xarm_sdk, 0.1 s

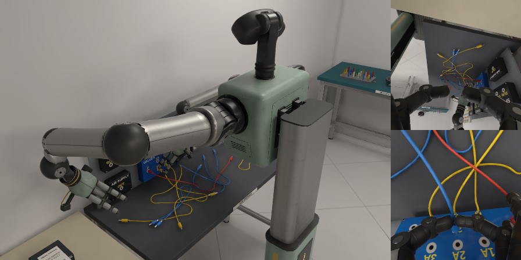R 548 -38 106, 29 4 -96, 1 100 4, 1, tips 0 -13 130, 23 79 144, 0 6 132, -23 78 145. L 349 498 332, 8 -55 -83, 99 15 -1, 16, tips 0 18 129, 23 -101 130, 0 -16 131, -23 -103 129. Base. Camera -527 971 1077, 60 -65 -47, -74 -67 -2
right.set_servo_cartesian([548.0, -37.6, 106.4, 177.6, 16.7, 179.0])
right.set_gripper_position(9)
right.move_thumb(0.0, -12.8, 129.7)
right.move_index(23.0, 78.7, 144.4)
right.move_middle(0.0, 6.3, 131.5)
right.move_ring(-23.0, 78.0, 144.9)
left.set_servo_cartesian([348.7, 497.9, 331.8, -179.4, 34.0, 99.1])
left.set_gripper_position(107)
left.move_thumb(0.0, 17.7, 128.8)
left.move_index(23.0, -101.3, 130.4)
left.move_middle(0.0, -15.9, 130.6)
left.move_ring(-23.0, -102.6, 129.0)
base.move(0.0, 0.0, 0.0)

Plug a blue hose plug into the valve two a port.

right.set_servo_cartesian([556.0, -37.4, 105.6, 177.5, 17.0, 178.9])
right.set_gripper_position(0)
right.move_thumb(0.0, -2.1, 123.5)
right.move_index(23.0, 78.4, 144.6)
right.move_middle(0.0, -9.9, 120.4)
right.move_ring(-23.0, 78.8, 144.2)
left.set_servo_cartesian([348.1, 497.3, 332.2, -179.4, 34.0, 99.0])
left.set_gripper_position(105)
left.move_thumb(0.0, 17.9, 128.8)
left.move_index(23.0, -103.3, 129.1)
left.move_middle(0.0, -15.6, 130.6)
left.move_ring(-23.0, -102.5, 128.9)
